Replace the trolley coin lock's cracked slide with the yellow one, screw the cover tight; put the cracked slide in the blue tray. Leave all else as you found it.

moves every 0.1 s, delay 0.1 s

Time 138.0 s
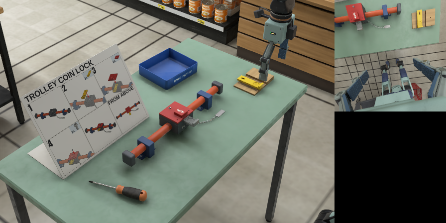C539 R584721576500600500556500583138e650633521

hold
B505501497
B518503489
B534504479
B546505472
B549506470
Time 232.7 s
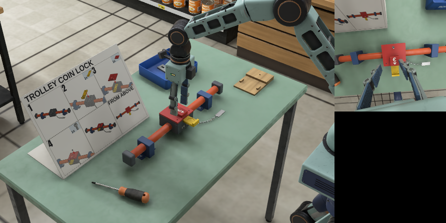C539 R507759577500600500536500593060e583654552

R482498462500453500500
R482500462500453500500
R481500462500453500500
R481500462500453500500
R481500462500453501500
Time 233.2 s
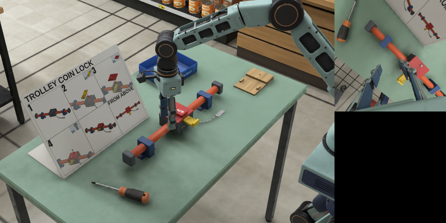C539 R496759555500600500443500582060e578658550

R482500462500453501500
R482500462500453500500
R481500463500454500500
R481501462499453500500
R482500463500453501500
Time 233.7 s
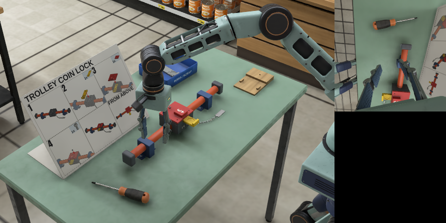C539 R485759535501600500400501508060e570665547

R482500463500453501500
R482500462500453501500
R482501462500453500500
R483501464500455500500
R484502467499458501500
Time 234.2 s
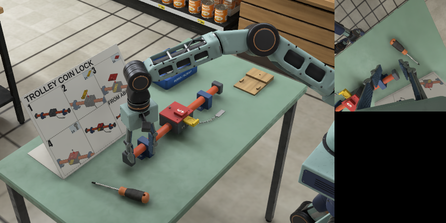C539 R476759517501600501424501435060e560677539

R485507471499463501500
R488514476500469501500
R492523485500482500500
R497525494500493500500
R499516500
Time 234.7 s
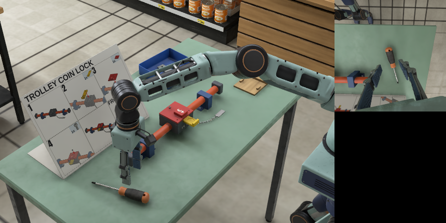C539 R471768506501600500461501408060e554687532

R500505500500500501500
R500500500
hold
R501502499
R503511497
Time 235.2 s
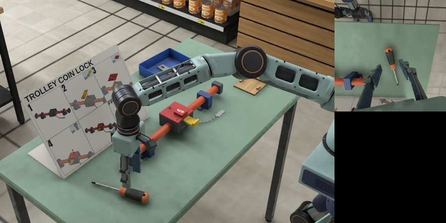C539 R471769506500600500461500408060e554687533

R505520496500501500500
R505526496
R504526497500501500500
R502523498
R500518499
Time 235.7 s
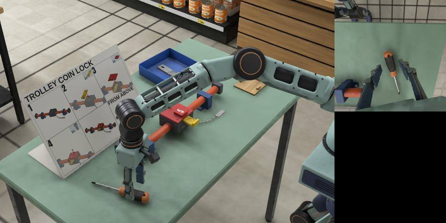C539 R473782504500600500459500409060e553690534

R500514500
R500510500
R500505500
hold
hold
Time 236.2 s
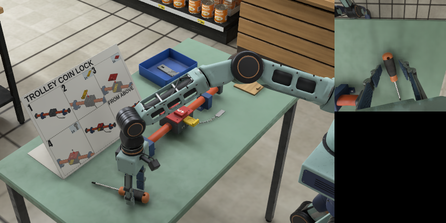C539 R473786504500600500459500409060e552692534

R500500500500500500461
hold
hold
hold
hold
hold
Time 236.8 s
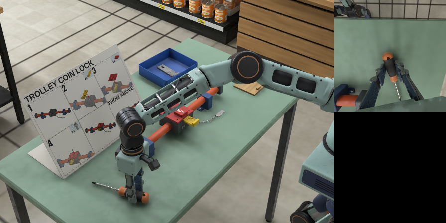C539 R473786504500600500459500409032e552692534

hold
hold
R500484500
R500467500
R500451501
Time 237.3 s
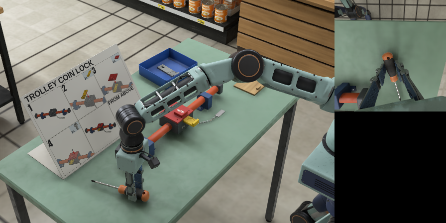C539 R473779504500600500459500409032e553689534

R500444501
R500437500499501500500
R502437501498502500500
R510441509494507502500e518471519
R519449520487513504500e533458543
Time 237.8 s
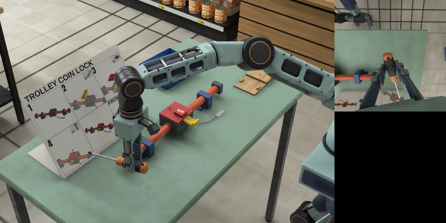C539 R475747506498600496455496411032e560676535

R528465531480518505500e550450555
R534480536475523505500e561454559
R537488539472525503500e564465559
R538489540471525501500
R537490539470523498500
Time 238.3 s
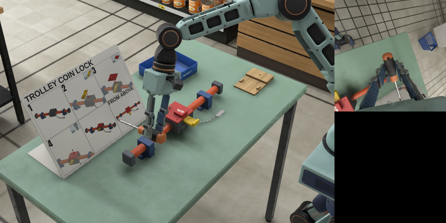C539 R492735524480589458427458446032e591654564

R537490539469521496500
R536490540468519495500
R537489540467518494500
R537488540466516492500
R538488540465514490500
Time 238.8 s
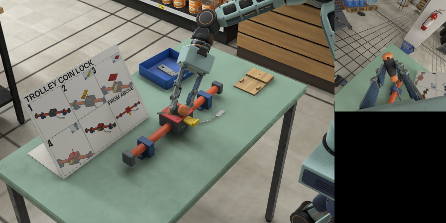C539 R515728546464551422412453510032e619660589

R537489539465511490500
R537490539466509489500
R537491539466506488500
R536495538465504488500
R530513532471503490500
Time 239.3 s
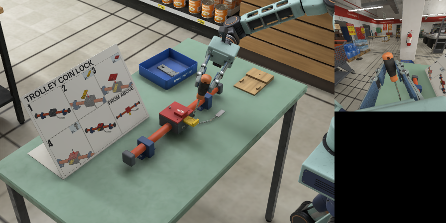C539 R533724565458510410410485541032e638679605

R522532524478501493500
R512542513487500496500
R503544504
R500538499
R500531499
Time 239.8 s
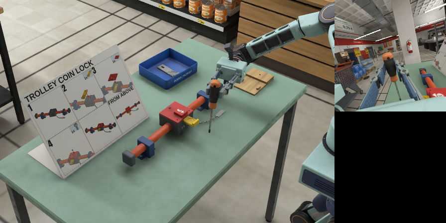C539 R539743571457493410410500543032e638700612

R500524500
R500517500
R500510500
hold
hold
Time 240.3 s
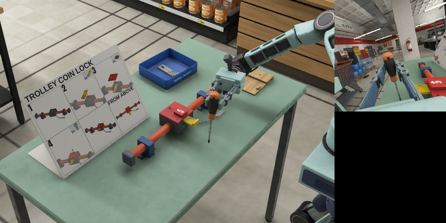C539 R539751571457493410410500543032e637705614

hold
R500500500
R500503500
R500505500
R500506500
R500505500
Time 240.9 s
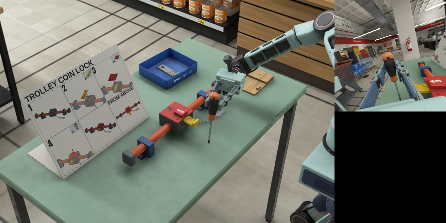C539 R539753571457493410410500543032e637706614

R500505500e496500500
R500506500
R500506500
R500500500
hold
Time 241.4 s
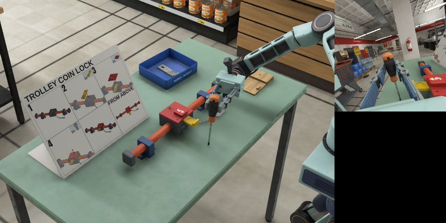C539 R539754571457493410410500543032e636706614

hold
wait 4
R500502500
R500503500501500499500
R500503500503500498500
R500503500507500496500
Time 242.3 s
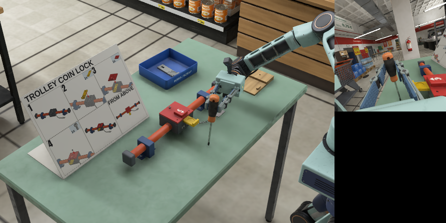C539 R539754571457494410410500543032e636706614

R500503501513500494500
R500503501517500492500
R500504501520500491500
R499504501520501491500
R499505500520501491500
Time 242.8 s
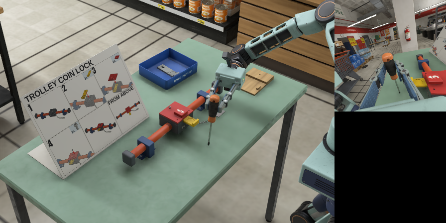C539 R539753571458523412410501543032e635686608

R499506500520500491500
R499506500520500491500
R499506500520500491500
R500506499520500491500
R500506499520501491500
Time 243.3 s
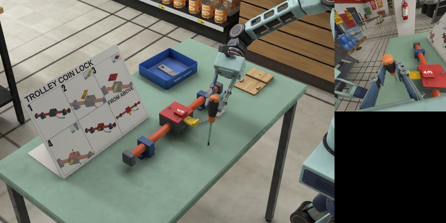C539 R539752571465556425410500543031e630665595

R499506499520501490500
R499506499520500490500
R499506498520500490500
R499507498520500491500
R499506497519500491500
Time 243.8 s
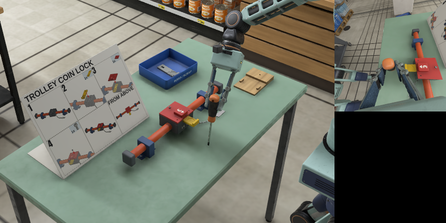C539 R538751570475582449410500544031e624648576

R499506498519499491500
R499506497519499491500
R500506497519500491500
R500506497519500491500
R500506497517500492500
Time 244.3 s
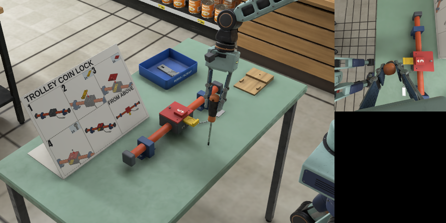C539 R538750569489597478410500543031e618640559

R499506498511500495500
hold
R500506501
hold
R500502499
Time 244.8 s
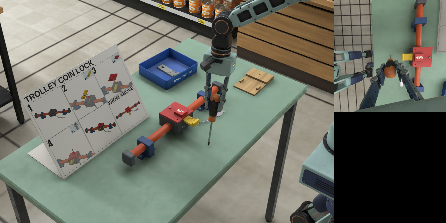C539 R538750569494599487410500543031e616639555

R500490499
R500474500
R500457500
R499450501500499499500
R495447503501494499500
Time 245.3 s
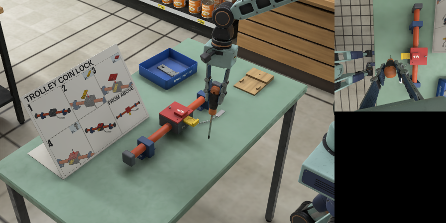C539 R538734569494599488410499543031e620636549

R487450508502487500500
R473467517503473502500
R460486526505461502500
R455497530505456502500
R456500528505456502500
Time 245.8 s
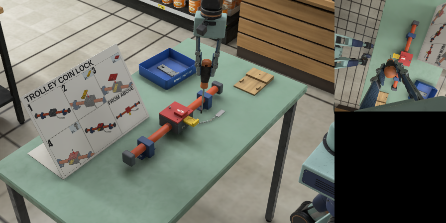C539 R522719579498600492401497490031e609644561

R460501525505459502500
R464502523505463501500
R468506521504468501500
R473511518503473501500
R481515513503481500500
